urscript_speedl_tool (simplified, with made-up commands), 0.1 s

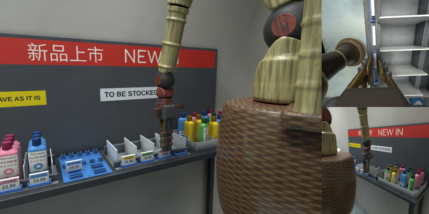R 17 307 887, 0 100 0, -49 0 87, 22. Base. Camera 368, 0 16 99, 100 0 0

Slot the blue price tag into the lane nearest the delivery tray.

speedl(in_tool([0.116, 0.015, -0.120, 0.00, 0.00, 0.00]), a=5)
rq_move(213)
set_base([0.000, 0.000, 0.00])
